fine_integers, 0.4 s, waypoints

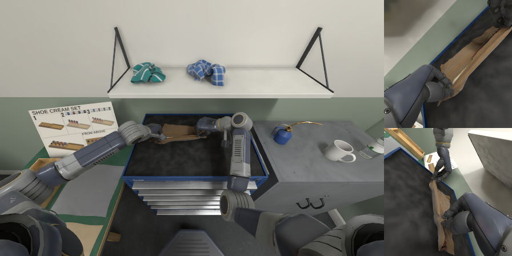R 560 -35 1043, 27 26 -93, 29 90 33, 0, tips 14 37 125, 22 49 125, 4 49 126, -13 47 122, -27 49 109. L 548 179 1014, 10 -2 -100, -98 19 -10, 0, tips 17 -44 125, 22 -58 126, 4 -50 127, -12 -47 122, -28 -49 109. Base. Head 0 46. Camera 115 1 1549, 70 0 -72, 0 -100 0
56020,-3532,104265,4926,28415,4506,0,1411,3658,12520,2166,4896,12516,408,4904,12639,-1284,4715,12188,-2714,4872,10935,54759,17865,101363,-19625,23714,-1168,0,1689,-4414,12525,2168,-5821,12642,403,-4973,12675,-1249,-4700,12206,-2775,-4919,10872,0,0,0,17,7980

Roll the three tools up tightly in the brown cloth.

53875,-4027,103726,4853,28553,4013,0,1642,5760,11778,1988,3823,12121,463,4266,12321,-1282,4742,12183,-2751,4948,10933,53553,17813,101279,-19799,23590,-986,0,1596,-5815,12075,2069,-4779,12344,459,-4371,12371,-1249,-4693,12207,-2754,-4988,10967,23,0,0,26,7972
